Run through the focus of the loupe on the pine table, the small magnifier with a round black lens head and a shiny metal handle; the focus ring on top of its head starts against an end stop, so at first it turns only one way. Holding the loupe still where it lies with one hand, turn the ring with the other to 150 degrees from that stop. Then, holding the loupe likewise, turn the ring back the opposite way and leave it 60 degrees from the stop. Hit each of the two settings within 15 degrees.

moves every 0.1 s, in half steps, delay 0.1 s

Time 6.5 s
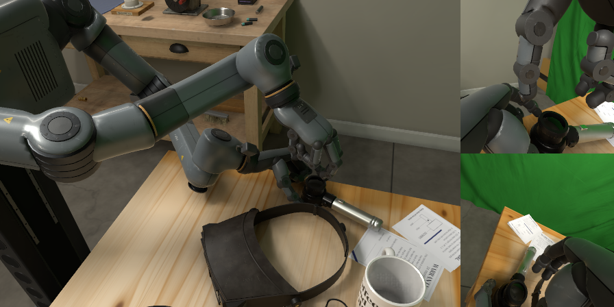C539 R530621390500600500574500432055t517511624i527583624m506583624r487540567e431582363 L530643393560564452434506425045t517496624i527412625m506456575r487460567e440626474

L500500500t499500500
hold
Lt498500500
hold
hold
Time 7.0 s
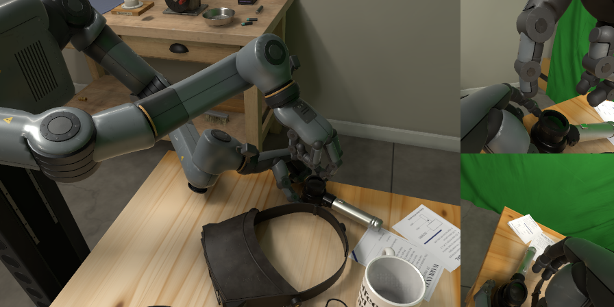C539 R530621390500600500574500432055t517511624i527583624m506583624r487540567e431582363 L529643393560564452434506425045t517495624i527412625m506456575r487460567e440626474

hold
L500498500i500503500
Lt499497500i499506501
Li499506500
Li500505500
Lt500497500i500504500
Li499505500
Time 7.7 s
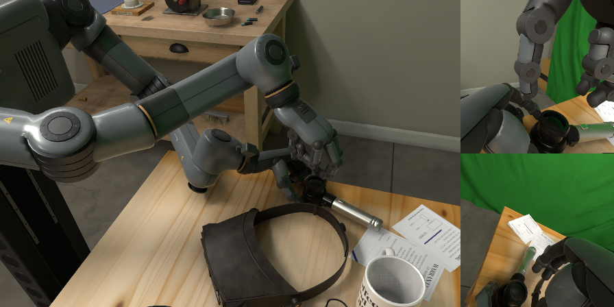C539 R530621390500600500574500432055t517511624i527583624m506583624r487540567e431582363 L530643393560564452434506425040t517493624i527419625m506456575r487460567e440626474

Lt500498500i499505500
Lt500497500i500505500
Lt500497500i500505500
Lt500501500i500500499
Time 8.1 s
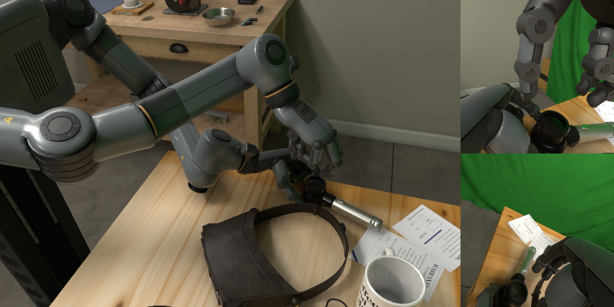C539 R530621390500600500574500432055t517511624i527583624m506583624r487540567e431582363 L530643393560564452434506425035t517491624i526424625m506456575r487460567e440626474

Lt500495500i499506499m500500499r500500499
Lt501488499i499512498m500500497r500500497
R500500500 Lt501482498i499517497
R503508501 Lm500500497r500500497
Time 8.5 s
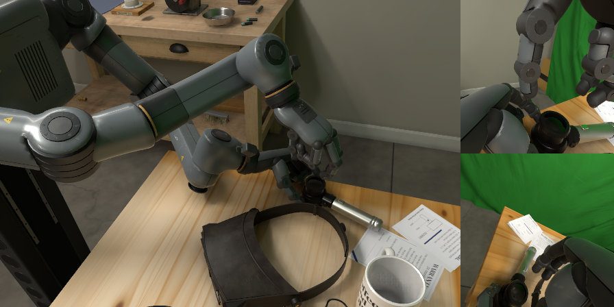C539 R530621390500600500573500432055t517511624i527583624m506583624r487540567e431582363 L530643393560564452434506425032t517489624i526426625m506456573r487460564e440626474

R506518498 Lt501482498i498518496m500500497r500500497
R511526498 Lt502482498m500500497r500500497
R514532496 Lm500500497r500500497
R511534498 Lm500500497r500500497
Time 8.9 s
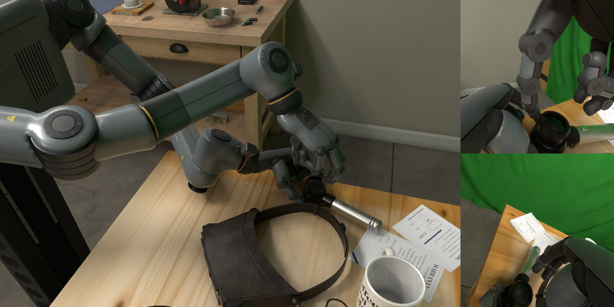C539 R531625389500600500574500432055t517511624i527583624m506583624r487540567e431583365 L530643393560564452434506425031t516489624i526426625m506456570r487460561e440626474

R506532498
R503526498 Lm500500497r500499498
R500522500t500502500i500498500m500498500
R500516500t500505500 Lm500500497r500499498
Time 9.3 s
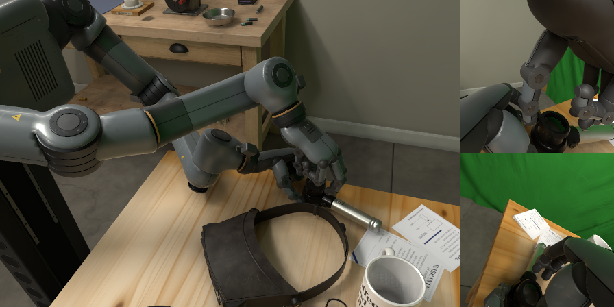C539 R533632389500600500574500432055t517511624i527582624m506583624r487540567e431585369 L530643393560564452434506425031t516489624i526426625m506456566r487459558e440626474

R500512500t500502500
R500506500t500504500i500498500m500499500
Rt500499500i500499500 Lt503482498m500499499r500498499
hold
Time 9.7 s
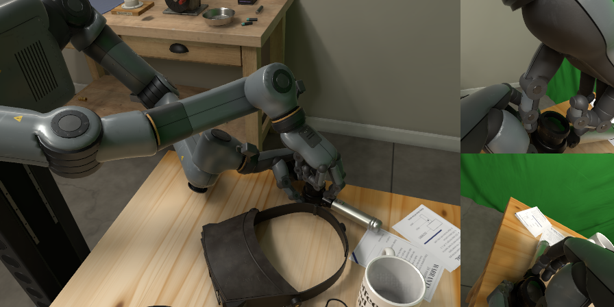C539 R533634389500600500574500432049t517515624i527580624m506581624r487540567e430585369 L530643393560564452434506425032t516489624i526426625m506455564r487458556e440626474

Rt500504500i500495500m500495500
hold
hold
Rt500504500i500496500m500496500
Rt500504500i500496500m500496500
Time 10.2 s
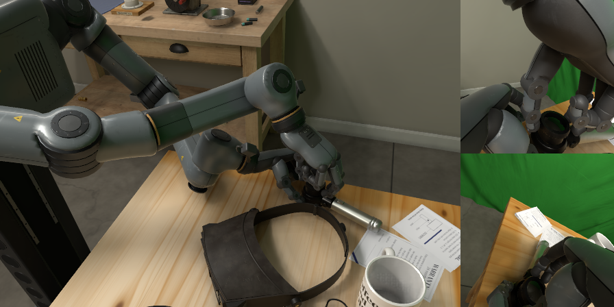C539 R533634389500600500574500432041t517518624i526575624m506576624r487540567e430585369 L530643393560564452434506425032t516489624i526426625m506455564r486457556e440626474

Ri500496500m500496500
Rt500499500i500496500m500496500
Ri500501500m500496500
Rt500510498i500497499m500497499r500500499
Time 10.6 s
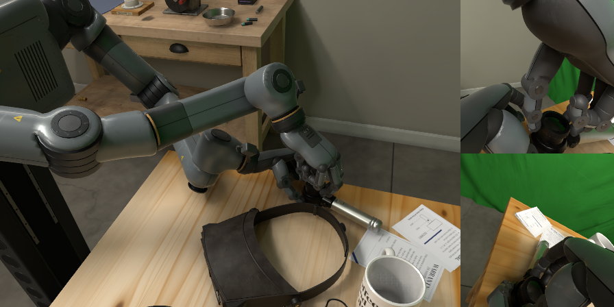C539 R533634389500600500574500432037t517519624i526572625m506572624r487540567e430585369 L530643393560564452434506425032t516489624i526426625m506455564r486457556e440626474

Rt501521496i499493499m500494498r500500497
Rt501522495i499491498
Rt501518496m500493498r500500497
Rt502518496m500492498r500500497
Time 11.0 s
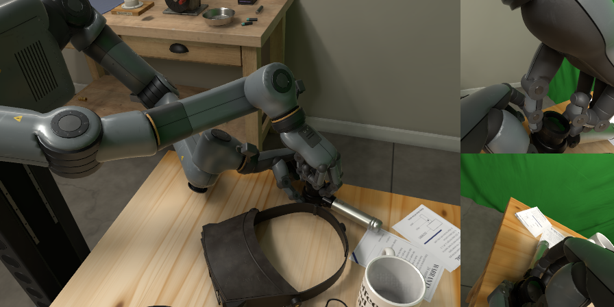C539 R533634389500600500574500432033t516522623i526572624m506572624r487540564e430585369 L530643393560564452434506425032t516489624i526426625m506455564r486457556e440626474

Ri499491499r500500497
Rt502519495i499491498m500491497r500500497
hold
Rt502520495i499490498r500500497
Rt503521495
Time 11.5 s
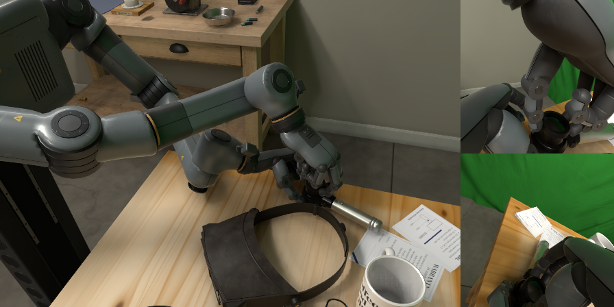C539 R533634389500600500574500432033t516521623i526571624m506571624r487540560e430585369 L530643393560564452434506425032t516489624i526426625m506455564r486457556e440626474

Rm500491497r500501498
Rt503522495
Rt503522494m500490497r500501499
Rt503523494i499489497r500501499
Rr500501499
R500500500500492500500t503524494r500501499
